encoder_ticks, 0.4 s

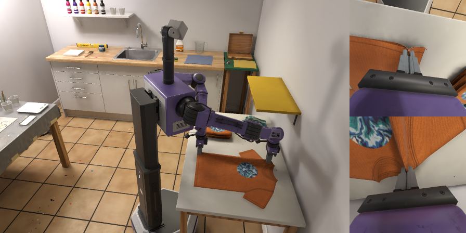R joints 79 44 69 64 76 71 -143, 576 -359 48, 0 0 -100, 60 80 0, 5. L joints 86 -11 56 104 -85 -70 103, 226 -93 49, 0 0 -100, 61 80 0, 6. Torso joints 837. Base. Camera -478 -1112 1094, 38 76 -53, 89 -45 0
2946,2552,2831,2775,2910,2861,422,5,3022,1920,2684,3235,1083,1257,3215,6,837,0,0,2048

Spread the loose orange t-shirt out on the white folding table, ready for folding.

3021,2641,2818,2881,2890,2917,448,0,3087,1945,2743,3293,1157,1215,3185,7,838,0,0,2048
